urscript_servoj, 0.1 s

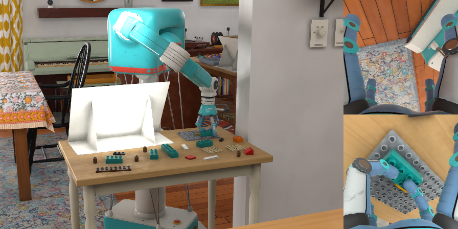R joints 63 36 -96 98 -116 64 41, 366 -149 769, -1 -1 -100, -74 -67 1, 15, tips 0 -14 111, 85 0 117, 0 15 112, -86 0 117. L joints -39 6 3 49 61 -15 98, -131 349 477, 7 -3 -100, 97 -22 8, 126, tips 0 73 123, 73 0 123, 0 -73 123, -73 0 123. Torso joints 511. Base. Camera 1049 -2120 1339, -39 89 -23, 92 40 0
servoj([1.1044, 0.6309, -1.6757, 1.7184, -2.0193, 1.1108, 0.7097]) # right
rq_move(224) # right
set_thumb([0.000, -0.014, 0.111]) # right
set_index([0.085, 0.000, 0.117]) # right
set_middle([0.000, 0.015, 0.112]) # right
set_ring([-0.086, 0.000, 0.117]) # right
servoj([-0.6833, 0.1052, 0.0520, 0.8507, 1.0617, -0.2548, 1.7191]) # left
rq_move(0) # left
set_thumb([0.000, 0.073, 0.123]) # left
set_index([0.073, 0.000, 0.123]) # left
set_middle([0.000, -0.073, 0.123]) # left
set_ring([-0.073, 0.000, 0.123]) # left
set_torso([0.511])
set_base([0.000, 0.000, 0.0000])

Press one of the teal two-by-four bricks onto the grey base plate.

servoj([1.1026, 0.6304, -1.6765, 1.7147, -2.0194, 1.1088, 0.7070]) # right
rq_move(254) # right
set_thumb([0.000, -0.012, 0.110]) # right
set_index([0.085, 0.000, 0.116]) # right
set_middle([0.000, 0.010, 0.109]) # right
set_ring([-0.090, 0.000, 0.114]) # right
servoj([-0.6836, 0.1048, 0.0526, 0.8514, 1.0596, -0.2553, 1.7205]) # left
set_base([0.000, 0.000, -0.0001])
